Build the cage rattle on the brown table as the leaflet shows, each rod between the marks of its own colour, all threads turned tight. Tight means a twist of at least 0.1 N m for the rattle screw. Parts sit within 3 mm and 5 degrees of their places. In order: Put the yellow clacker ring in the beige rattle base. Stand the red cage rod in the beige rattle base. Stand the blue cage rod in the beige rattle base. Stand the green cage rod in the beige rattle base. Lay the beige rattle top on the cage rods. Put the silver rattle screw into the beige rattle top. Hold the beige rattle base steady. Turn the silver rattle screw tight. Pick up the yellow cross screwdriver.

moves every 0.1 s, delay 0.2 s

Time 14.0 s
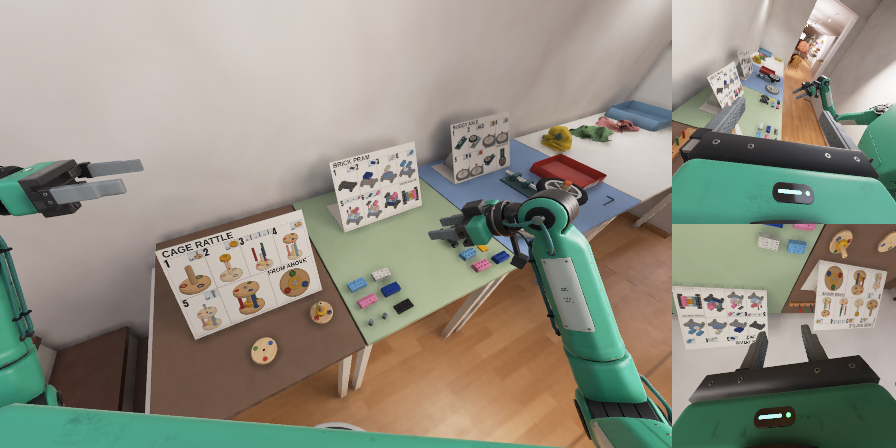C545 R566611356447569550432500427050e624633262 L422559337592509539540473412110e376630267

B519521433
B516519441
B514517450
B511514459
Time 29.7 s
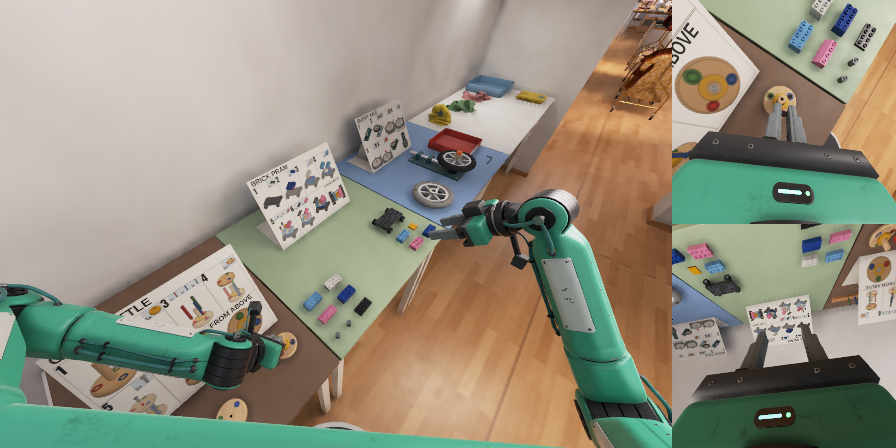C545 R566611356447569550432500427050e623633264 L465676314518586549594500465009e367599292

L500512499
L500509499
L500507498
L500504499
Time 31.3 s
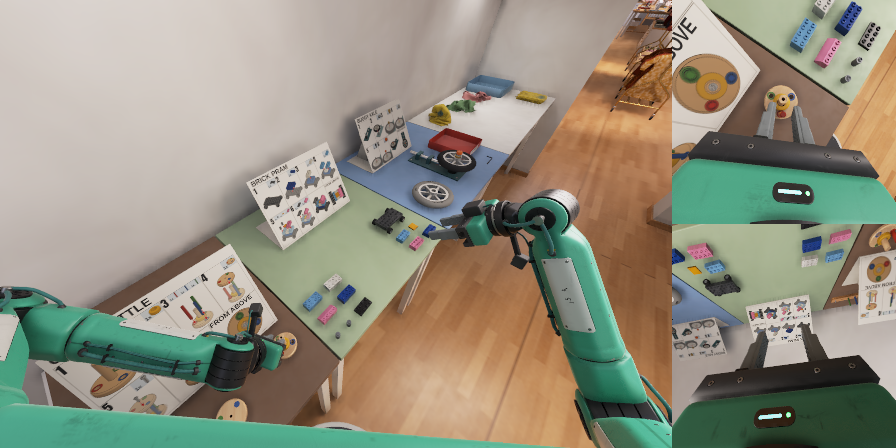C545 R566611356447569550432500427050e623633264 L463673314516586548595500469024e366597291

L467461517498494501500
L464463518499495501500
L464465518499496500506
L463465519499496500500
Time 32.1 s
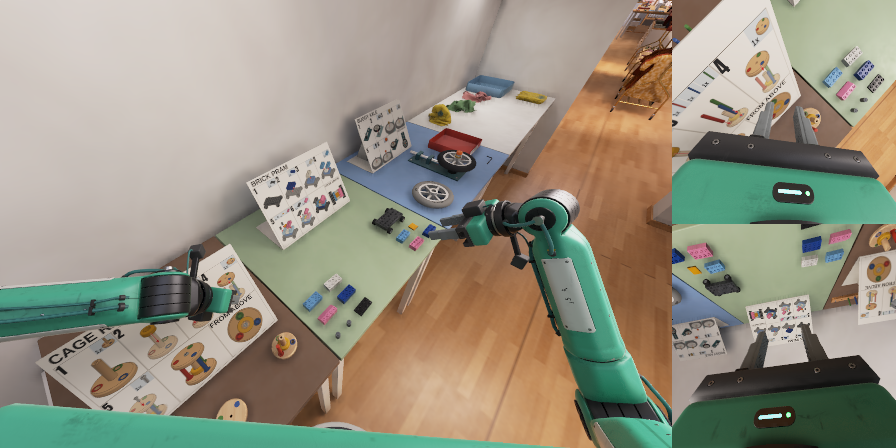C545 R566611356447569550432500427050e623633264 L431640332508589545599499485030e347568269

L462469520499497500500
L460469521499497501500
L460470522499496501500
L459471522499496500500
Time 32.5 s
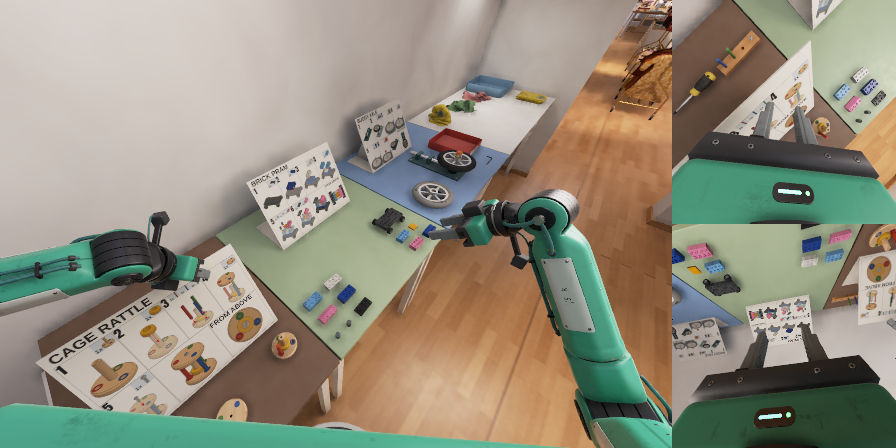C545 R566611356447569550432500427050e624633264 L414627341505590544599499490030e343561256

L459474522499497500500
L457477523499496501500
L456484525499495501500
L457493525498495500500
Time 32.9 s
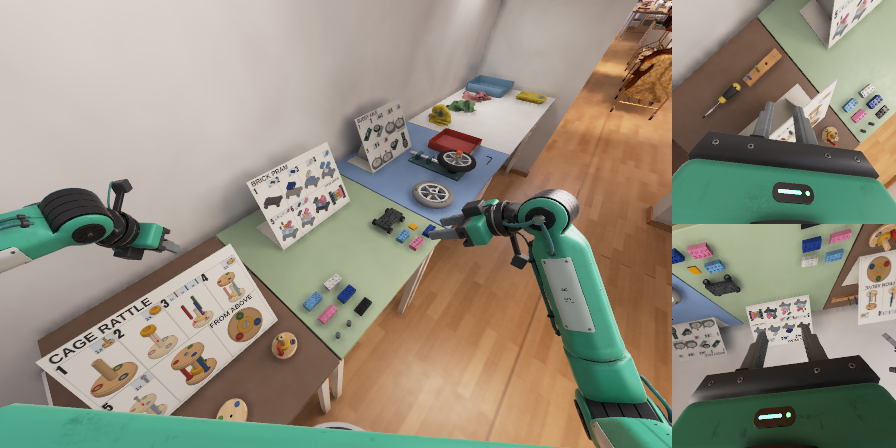C545 R566611356447569550432500427050e624633264 L398618351503590543600499495030e342559251

L460506524498495500500
L466521522499495501500
L475535518499495501500
L483544514499496501500
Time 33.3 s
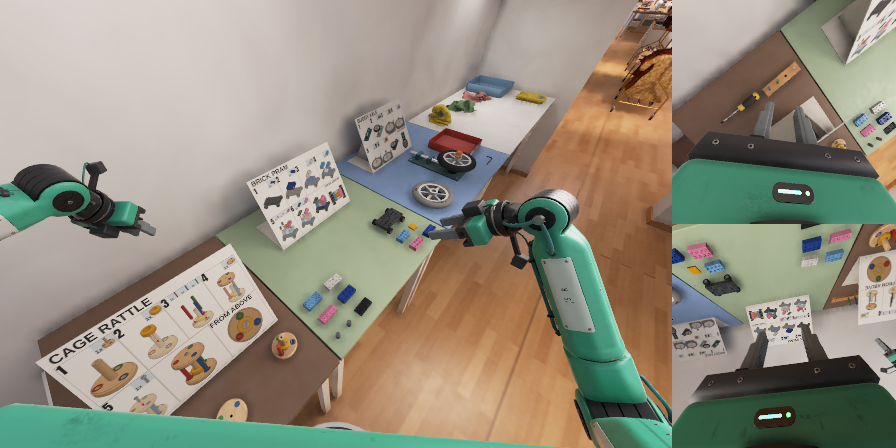C545 R566611356447569550432500427050e624633264 L381620361500592540600499502030e343560254

L489550510499496501500e504506521
L493553507e504505521
L497554506500497501500
L499553505
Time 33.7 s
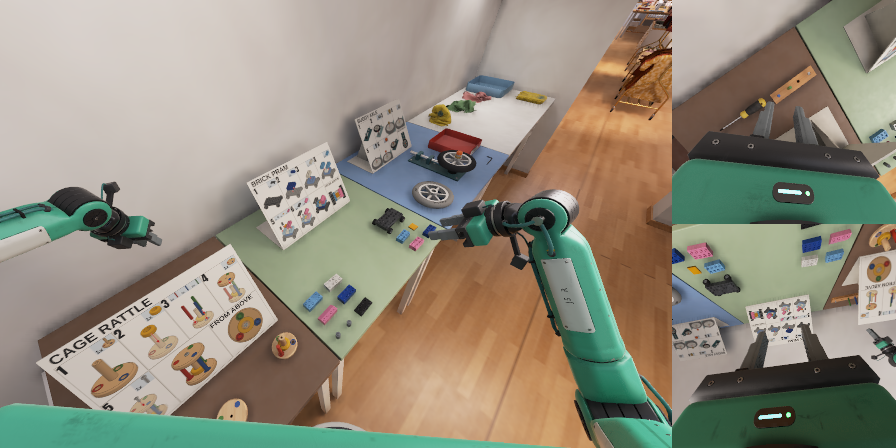C545 R566611356447569550432500427050e624633264 L374642367497592538600500507030e345563262

L500551504500498500500
L500547503500498500500
L500541502
L500536502500499500500
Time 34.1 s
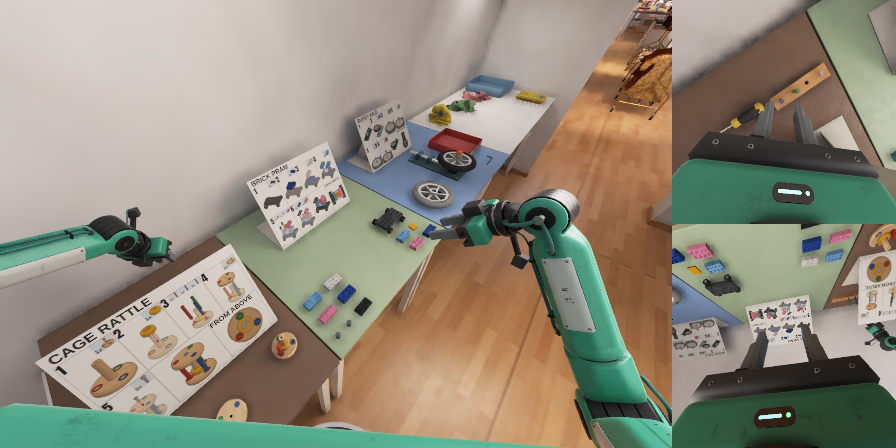C545 R566611356447569550432500427050e624633264 L374666369495593537599501511030e348568271

L501524501
L501510500
hold
hold
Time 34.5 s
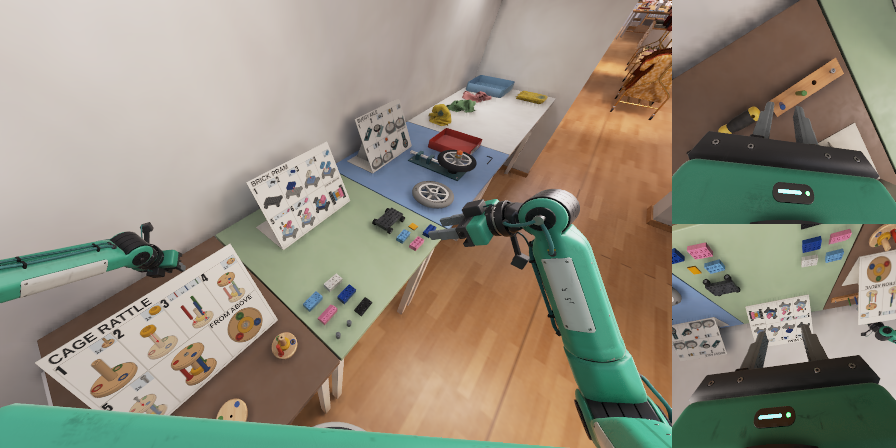C545 R566611356447569550432500427050e624633264 L373675370495593537599500512030e350572275

hold
hold
L502498499
hold
hold
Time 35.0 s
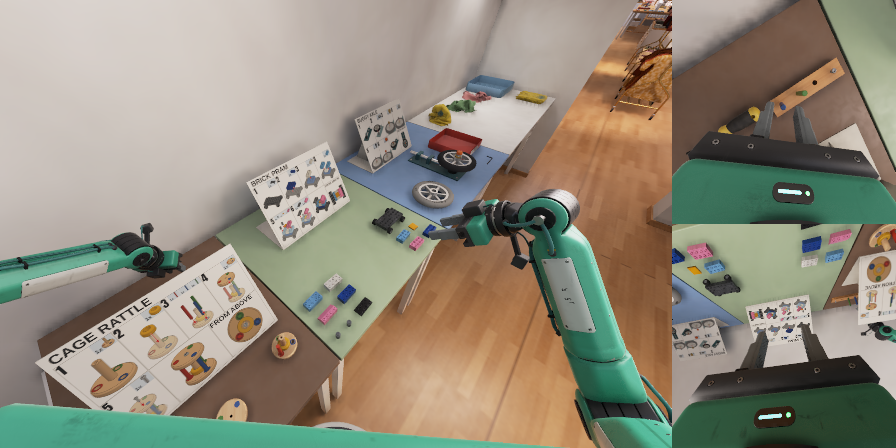C545 R566611356447569550432500427050e624633264 L374675370495593537599500511030e350572275

L501498500
hold
hold
L500508500500499501500
L500516501
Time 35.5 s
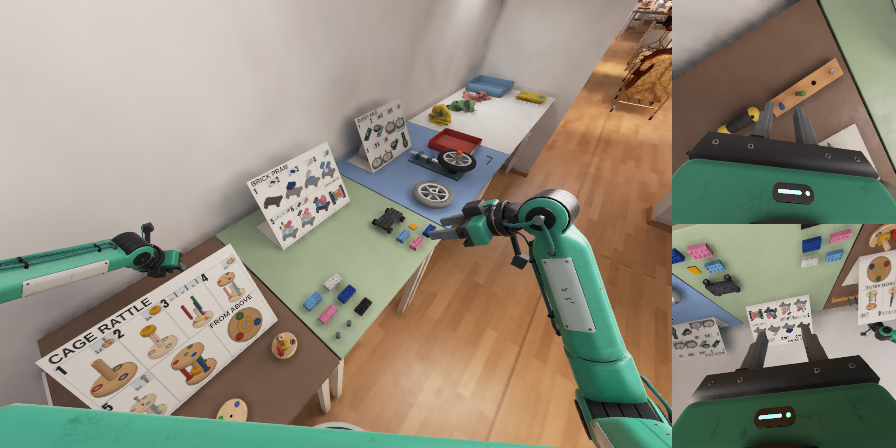C545 R566611356447569550432500427050e624633264 L374675370495593537599500511030e350572275

L501518501
L500514501
L501509501
L500505500500500500500
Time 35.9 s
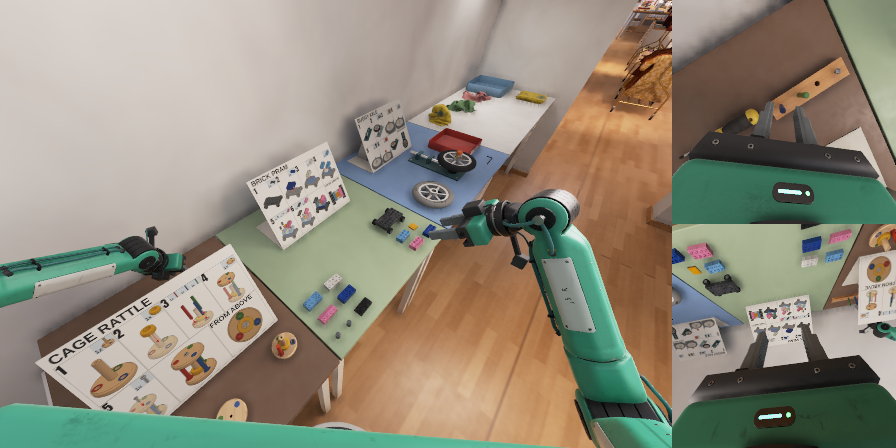C545 R566611356447569550432500427050e624633264 L374681371494593537599501512030e352576279

hold
hold
L501498499500500500470
hold
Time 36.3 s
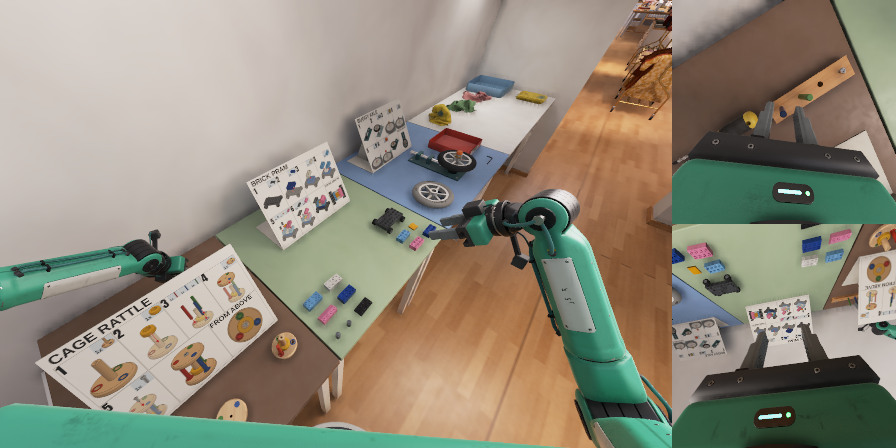C545 R566611356447569550432500427050e624633264 L374684372495593537599501512030e353577279

hold
hold
hold
hold
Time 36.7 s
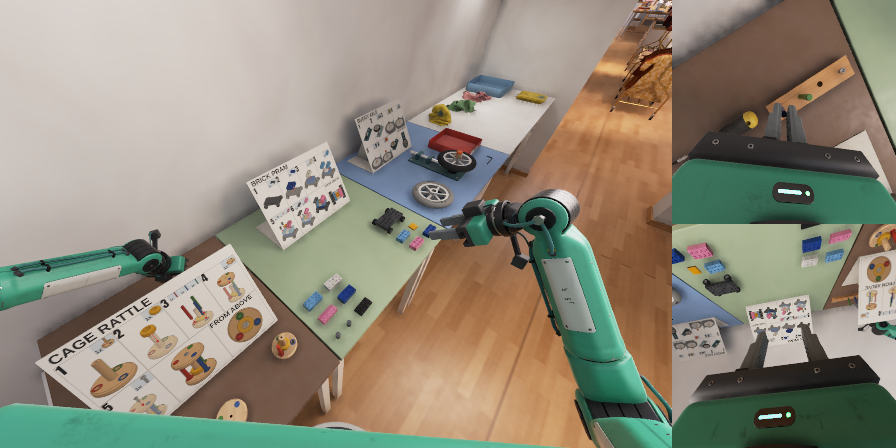C545 R566611356447569550432500427050e624633264 L374684372495593537599501512009e353577279

L501488499
L501476499
L501465498500501500500
L501459499
L501454499500502500500e493482489
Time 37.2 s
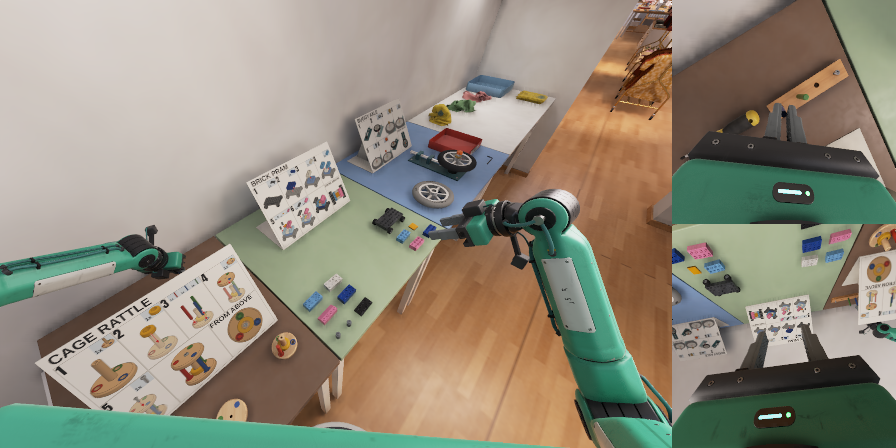C545 R566611356447569550432500427050e624633264 L374673371495593537599501512009e351573276

L502450499500502500500
L502446499500503500500
L502444499500503500500
L503445498500503500500
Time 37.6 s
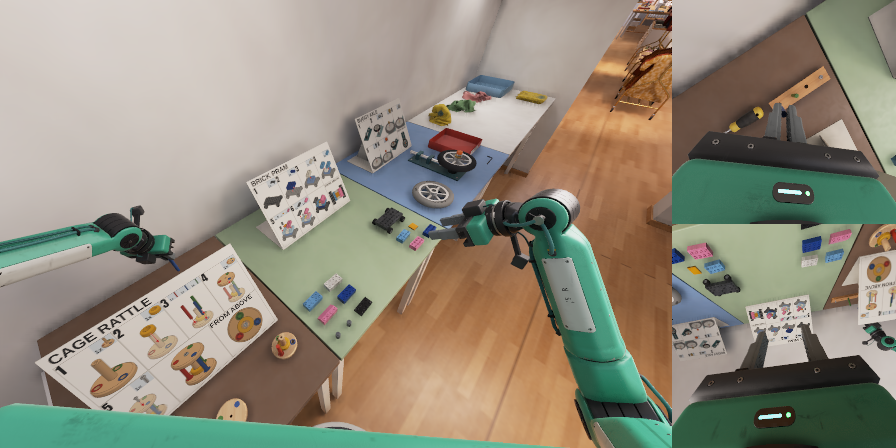C545 R566611356447569550432500427050e624633264 L374651372496593537600501508009e347566269

L505444498500504500500
L508444497499504500500
L510445495499504500500
L515448492500505500500
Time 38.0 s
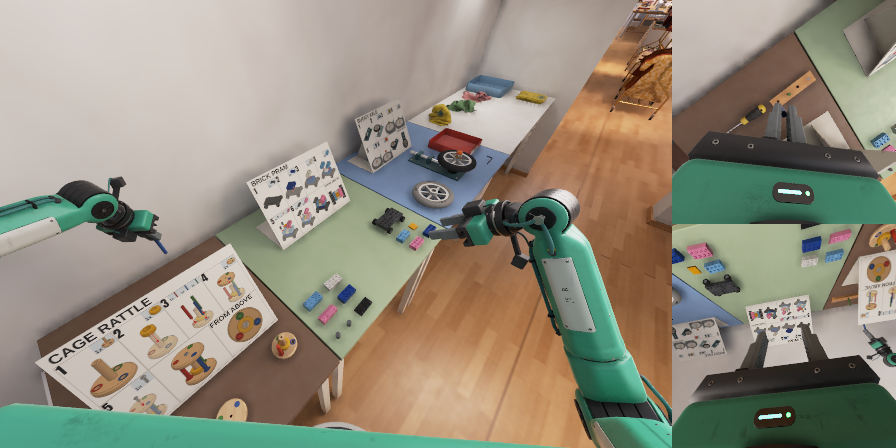C545 R566611356447569550432500427050e624633264 L376630371498593537600501504009e345561264

L521450489500506500500
L531459484500506500500
L540469481500507500500
L546482477500507500500
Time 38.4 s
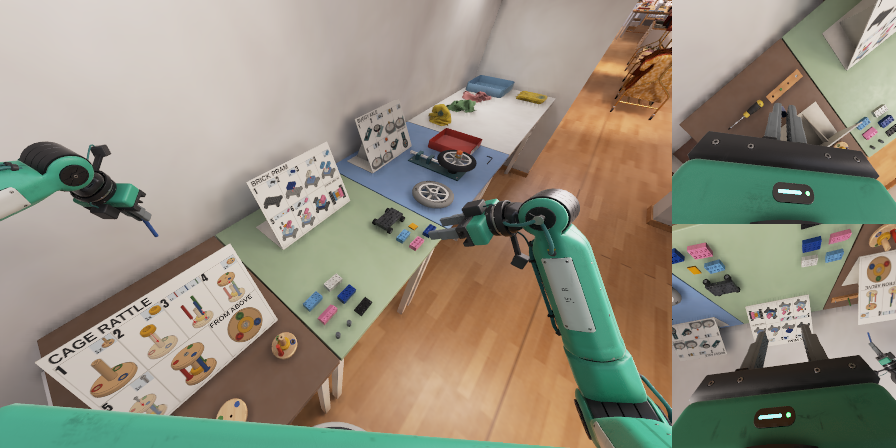C545 R566611356447569550432500427050e624633264 L384609367501593537600501496009e344559261

L550493475499507500500e502497506
L550504475499506500500e502497510
Re499498500 L550511475500506500500e503499512
L548516476500506500500e503503514
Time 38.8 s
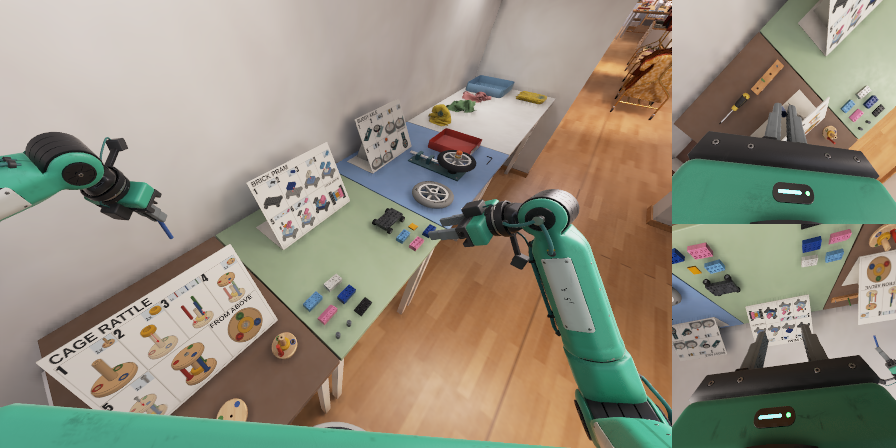C545 R566612356447569550432500427050e624633264 L405607357504593537599501486009e345559263

L547518476500505499500e504504518
L547520476500505499500e507504522
L546521477500505500500e509505526
L545524477499505500500e511508530
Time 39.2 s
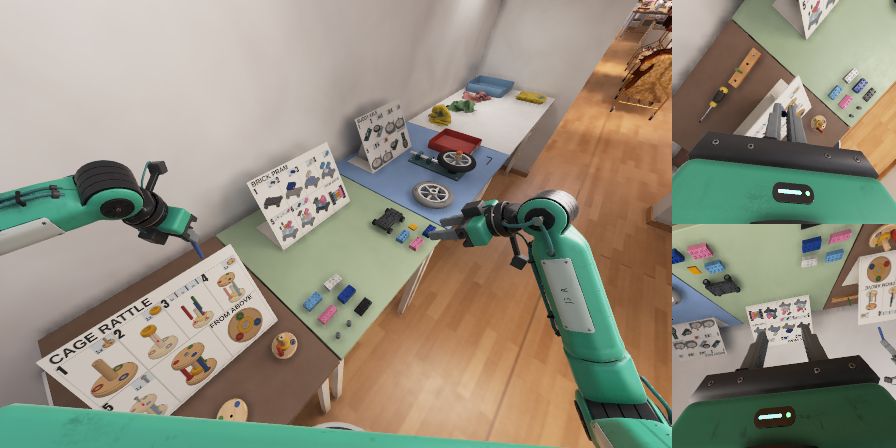C545 R566611356447569550432500427050e624633264 L425614347507593537597501478009e347559269

L544526476499505500500e513510532
L543527477500505500500e516513534
L542528478500506500500e518514535
L541531478500506499500e522518535
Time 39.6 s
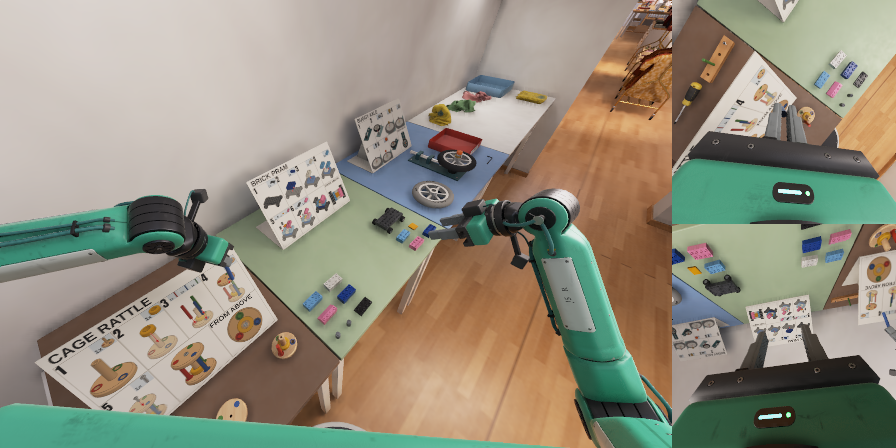C545 R566611356447569550432500427050e623633264 L444625337510593536596501471009e352563283

L540532479500506499500
L538535480500506500500
L535538481500506500500
L529542484500507500500
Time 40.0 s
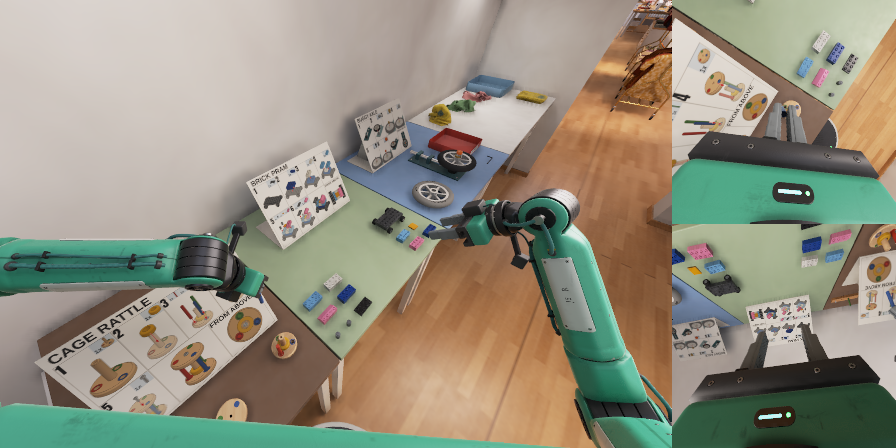C545 R566611356447569550432500427050e623633264 L463642327513593534592501461009e363573298

L524545487500508499500
L516549490500508499500
L509550494500508500500
L503543497501506500500
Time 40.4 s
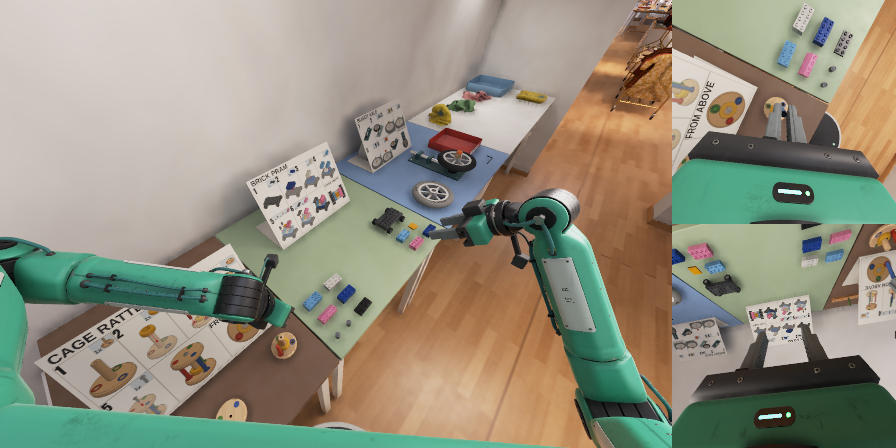C545 R566611356447569550432500427050e623633264 L472659322517593532588501452009e372586304

L500532498501504500500
L500517499
L500505499
hold
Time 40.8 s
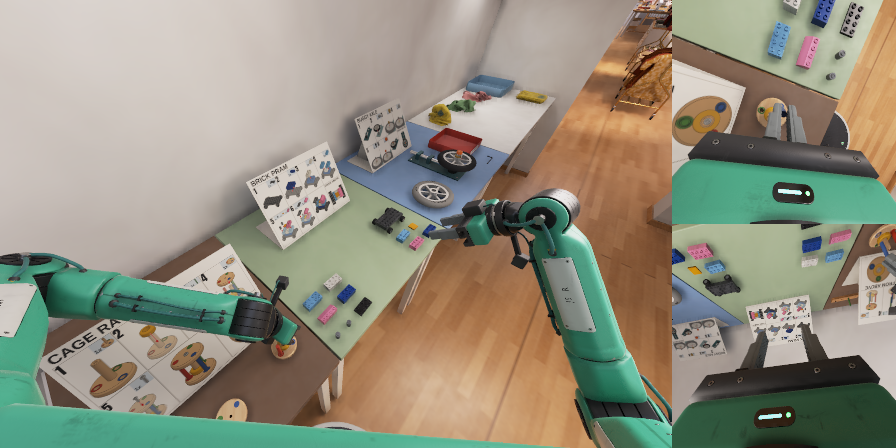C545 R566611356447569550432500427050e623633264 L473674322519593532584501446009e374593304

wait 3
L499499499
L498500499
L499500499
hold
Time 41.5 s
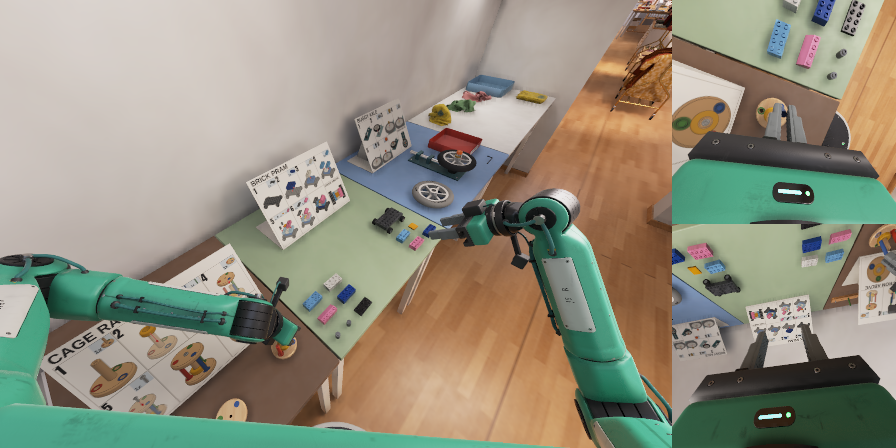C545 R566611356447569550432500427050e623633264 L473674322519593532584501446009e374593303

hold
L500503499499500499500
L500506499
L499510499
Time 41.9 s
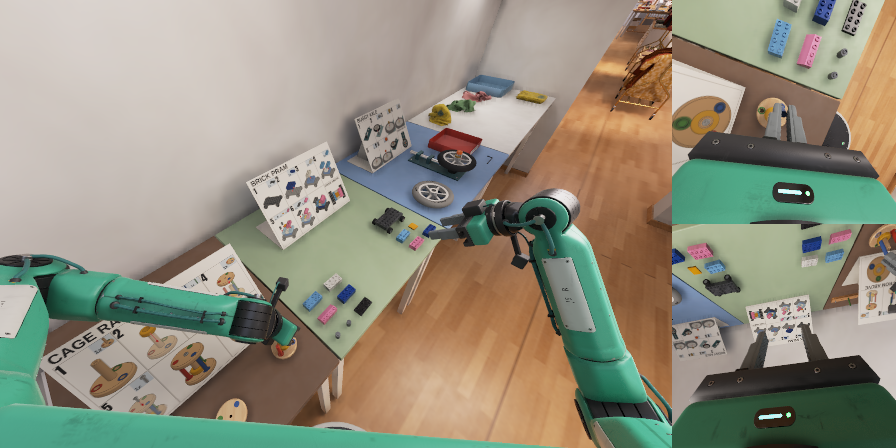C545 R566611356447569550432500427050e623633264 L472675322520593531584500446009e374593303

L500514499
L500514499
L500512499
L500509498
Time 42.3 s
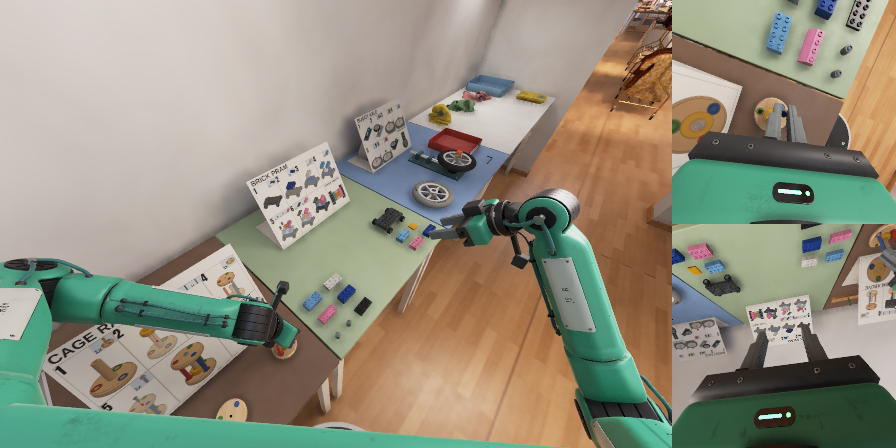C545 R566611356447569550432500427050e623633264 L472681322520593531584500446009e375595303

L500507499
hold
L500501499
hold
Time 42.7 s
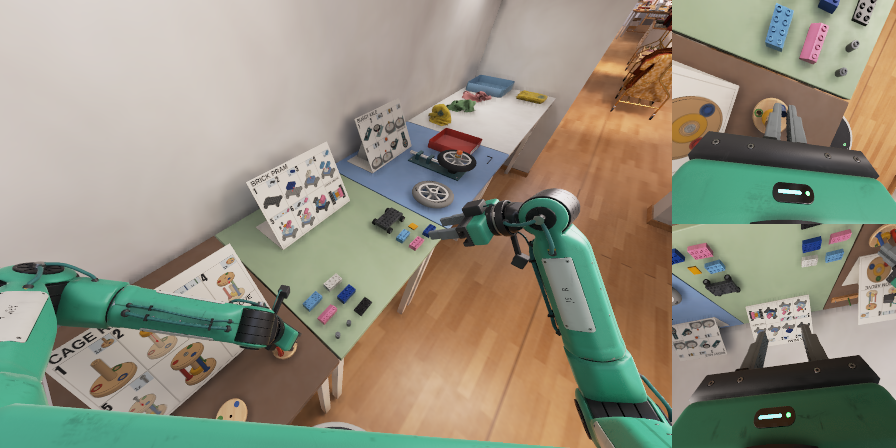C545 R566611356447569550432500427050e623633264 L473683322520593531584500446009e375597302

hold
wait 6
L499501499500500500515
hold
hold
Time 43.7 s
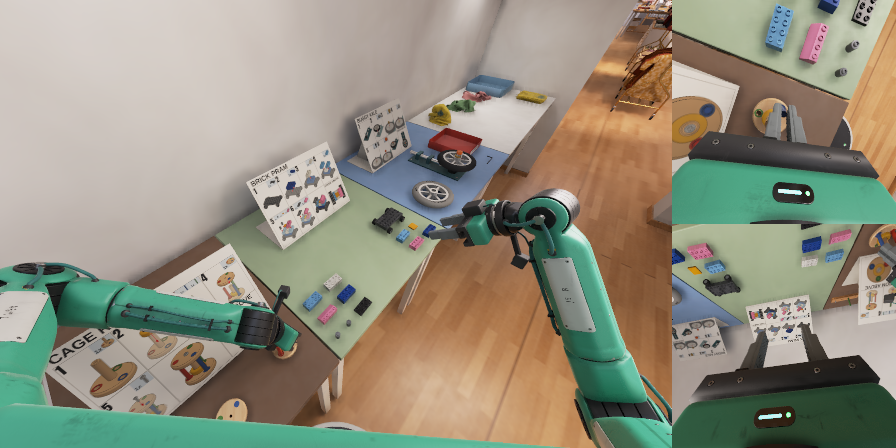C545 R566611356447569550432500427050e623633264 L472683322520593531584500446010e375597302

hold
L501493499
L501482499
L500471499500499500500
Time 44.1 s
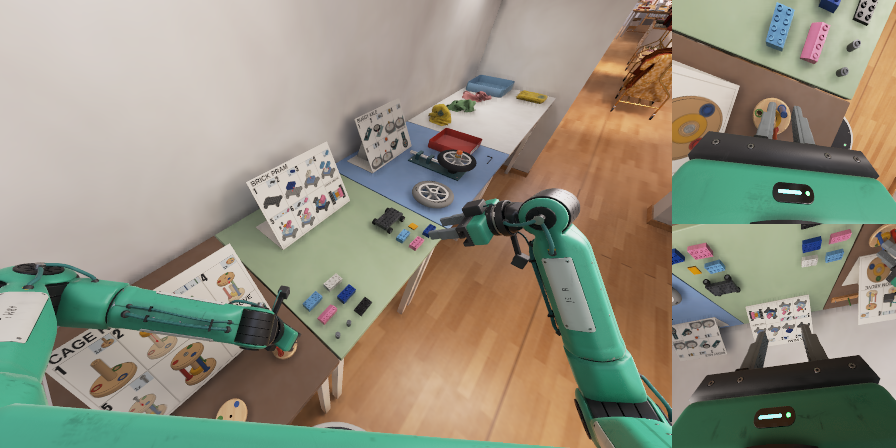C545 R566611356447569550432500427050e623633264 L473682321520593531584500446024e375597302

L499462500500496500500
L496456501500492500500e494479504
L493451503500490500500
L487449506500489500500
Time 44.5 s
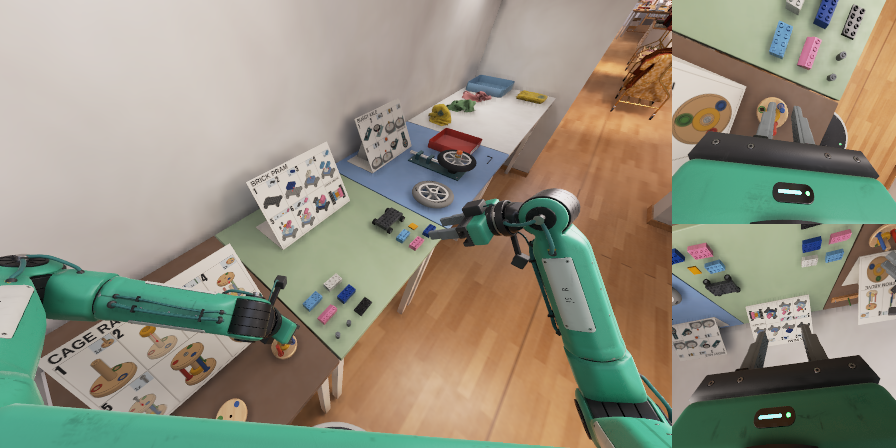C545 R566611356447569550432500427050e623633264 L471665322518593533588500453024e373590303

L478452511500488500500
L470458516500488500500
L464464520500489500500
L460469522500490501506
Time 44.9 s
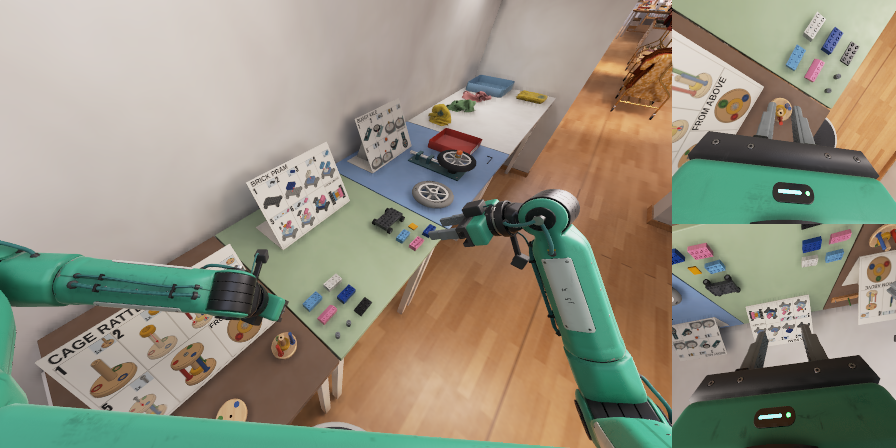C545 R566611356447569550432500427050e623633264 L463647327512593535594500467024e365578299

L458473523500491501500
L457476524500491500500
L455479525500492500500
L455481525500492500500
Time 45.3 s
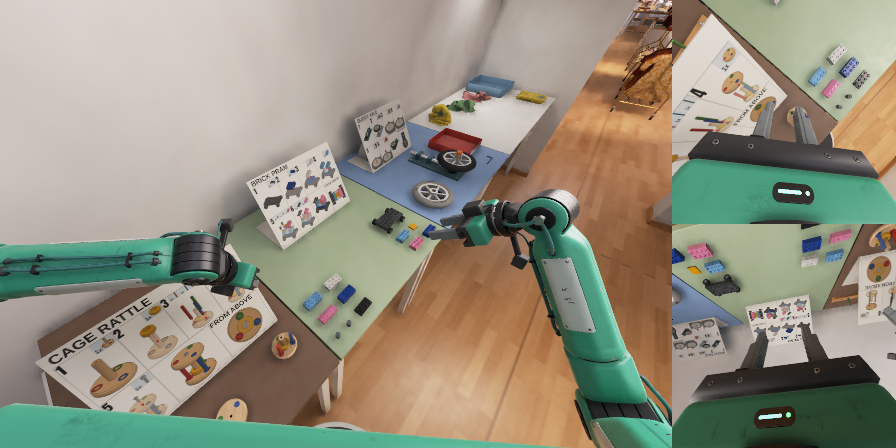C545 R566611356447569550432500427050e623633264 L443634339507593536599500483030e355568286

L455483525500492500500
L454485526501492501500
L453486526501492501500
L453489526500492500500
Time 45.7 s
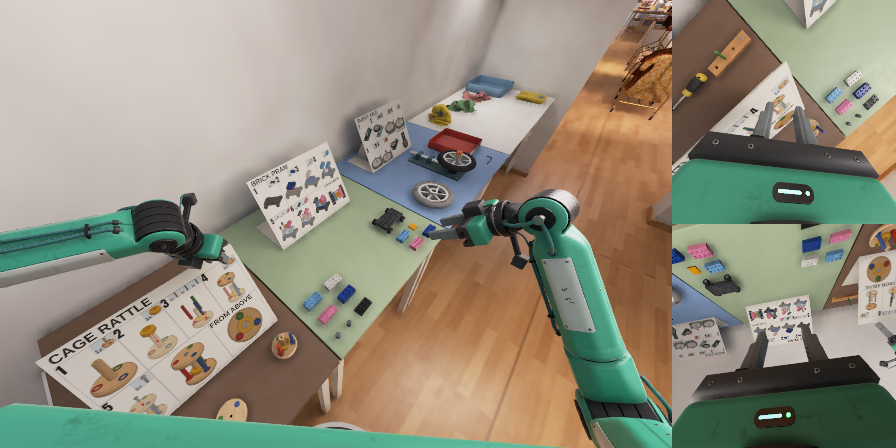C545 R566611356447569550432500427050e624633264 L425628349503593537600500493030e349564275

L453492527500492500500e496493491
L454497527501491501500
L454503527501490501500
L456512526500489500500
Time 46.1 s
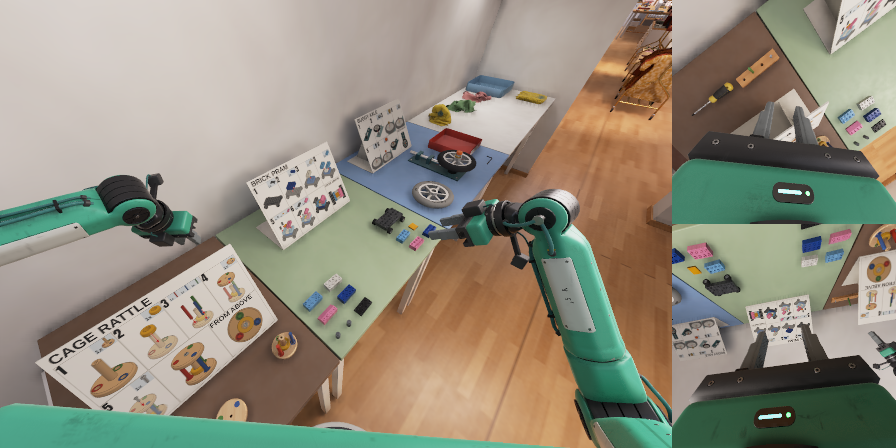C545 R566611356447569550432500427050e624633264 L402626363497593537600500508030e347561269

L461522524500489500500
L468534521501489501500
L477543516501490501500
L485550511500491501500
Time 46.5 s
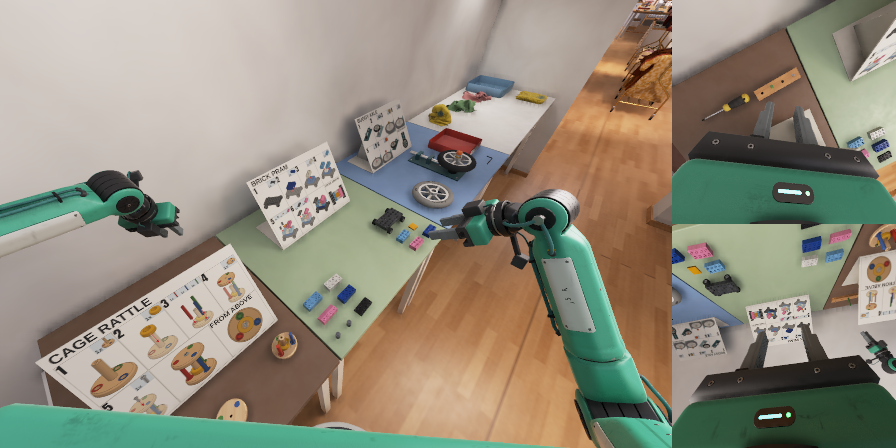C545 R566611356447569550432500427050e624633264 L387635373492593536598500522030e348564272

L491552508500492501500e510514521
L495553506501493500500e511515521
L498552504501494500500
L499548502501495500500
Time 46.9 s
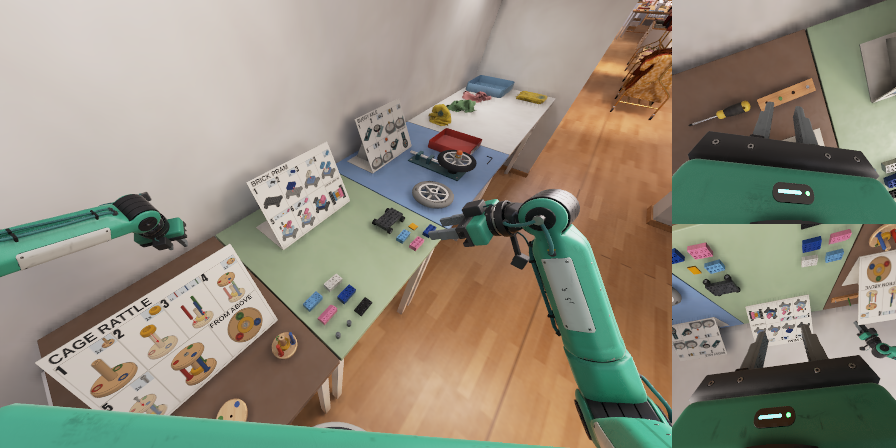C545 R566611356447569550432500427050e624633264 L381660378487593534594500535030e352570280

L500540502501497500500
L501527501500498501500
L501512499
hold
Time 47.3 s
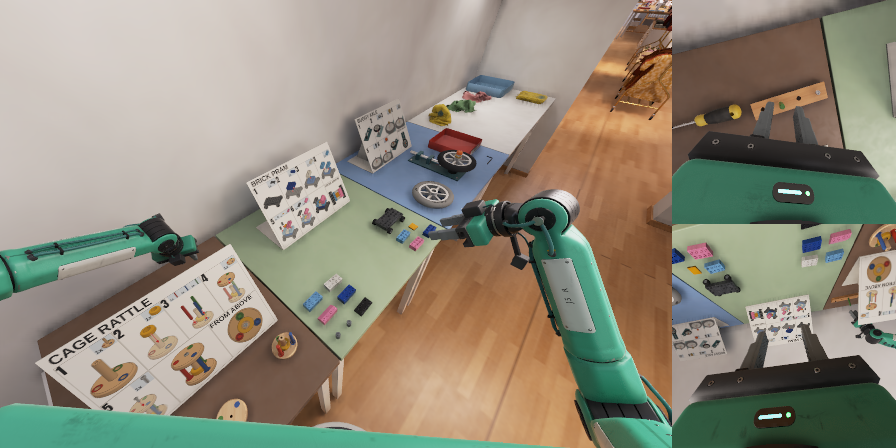C545 R566611356447569550432500427050e624633264 L381676379485593534592501539030e356577285

hold
hold
hold
hold
L502498499
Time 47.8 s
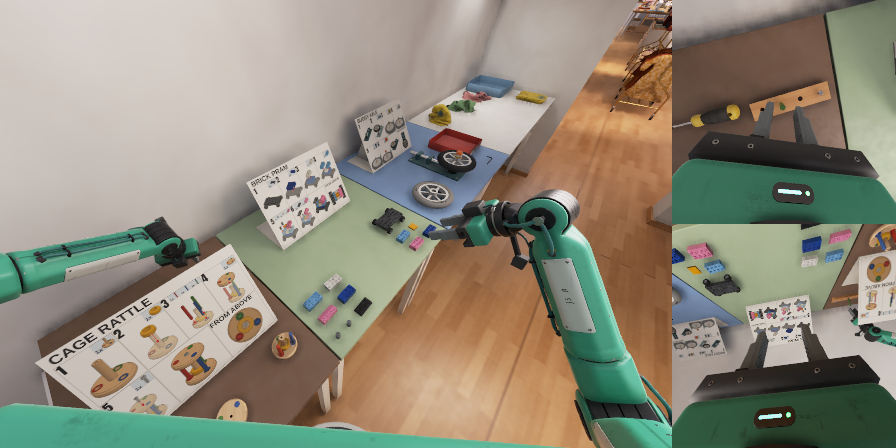C545 R566611356447569550432500427050e624633264 L381676379485593534592501539030e356577286

L502498499
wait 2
L500507500
L499515501501499499500
L499517501
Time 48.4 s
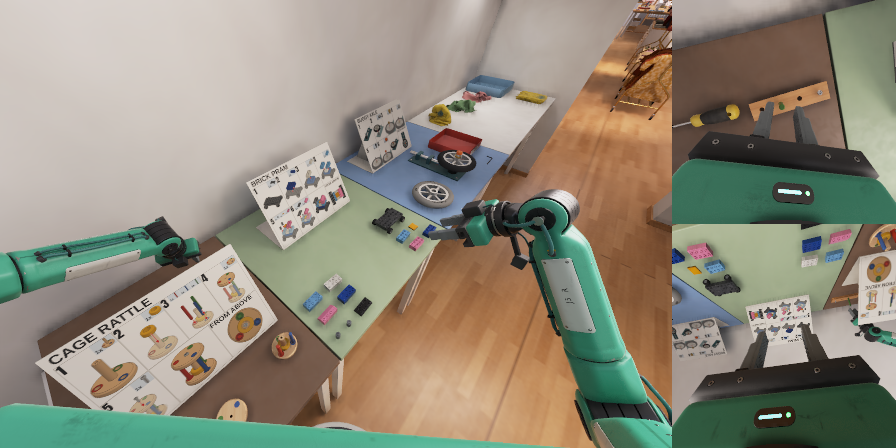C545 R566611356447569550432500427050e624633264 L381676379485593534592501539030e356578286

L499514501500500500500
L500509500
L501504500
L501501500
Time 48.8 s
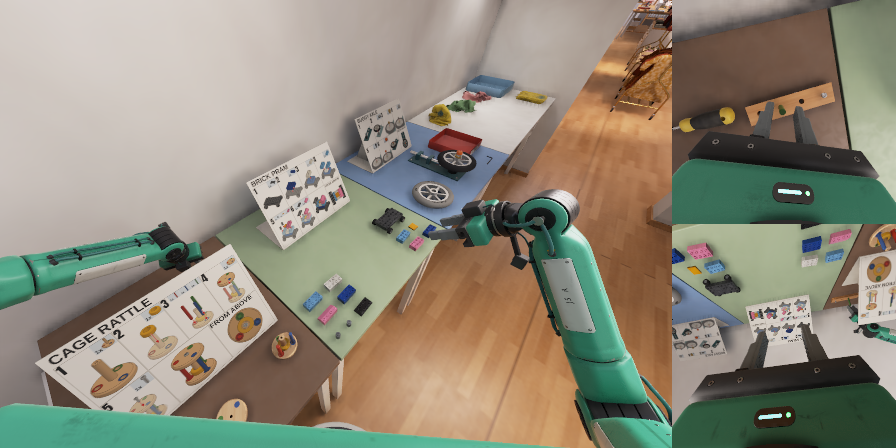C545 R566611356447569550432500427050e624633264 L381683380485593534592500539030e358581288

hold
hold
L500498499500500500470
hold
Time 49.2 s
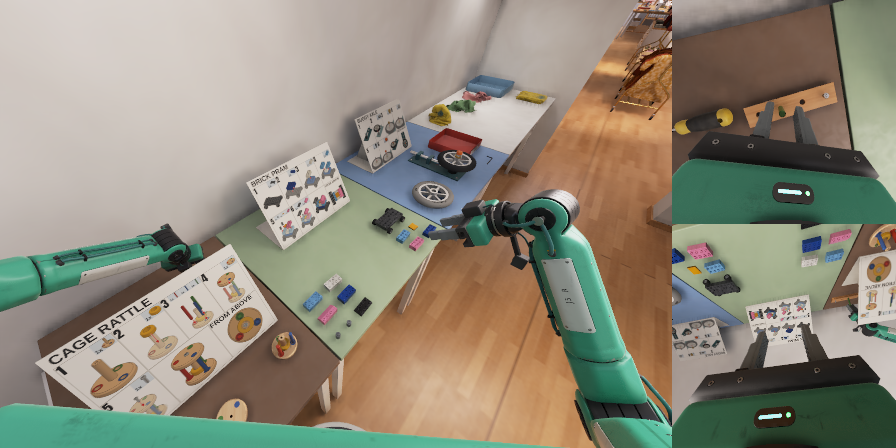C545 R566611356447569550432500427050e624633264 L381684380485593534592500539030e359581288

hold
hold
hold
hold
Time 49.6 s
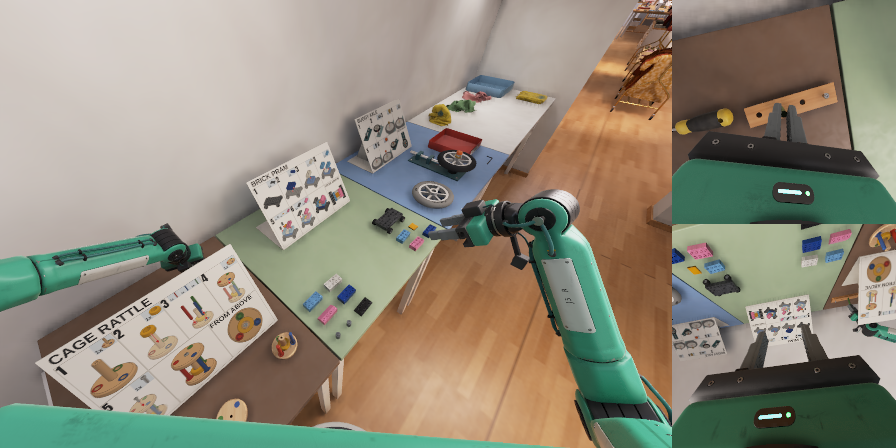C545 R566611356447569550432500427050e624633264 L380684380485593534592500539009e358581288

L501488499
L501475499
L500465498
L501460498e492481493
L501452499500501500500
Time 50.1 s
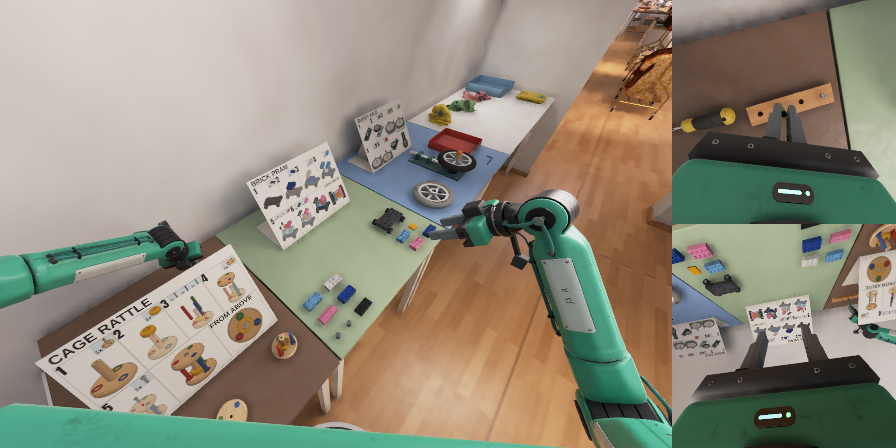C545 R566611356447569550432500427050e624633264 L380675380485593534592500539009e356577286

L501447499
L501446498500501500500
L502444498
L504444497500501500500
